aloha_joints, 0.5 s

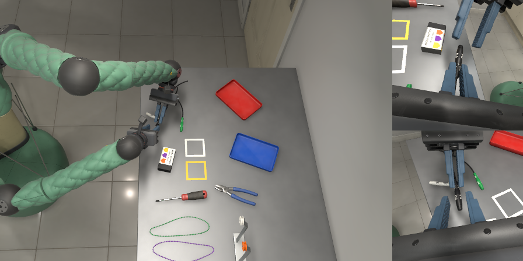R joints 63 -16 -59 73 -95 73 -59, 634 531 114, -36 72 -60, 78 58 24, 30. L joints 120 5 121 113 90 101 -162, 605 581 89, 49 -65 -58, -80 -60 0, 9. Torso joints 580. Camera 1290 105 1505, -34 35 -87, 62 78 7
[2.100, 0.095, 2.120, 1.979, 1.573, 1.756, -2.825, 0.08, 1.098, -0.285, -1.036, 1.269, -1.654, 1.273, -1.029, 0.27, 0.580]

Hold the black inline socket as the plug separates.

[2.100, 0.095, 2.121, 1.979, 1.573, 1.756, -2.824, 0.00, 1.085, -0.308, -1.055, 1.234, -1.660, 1.255, -1.054, 0.27, 0.580]
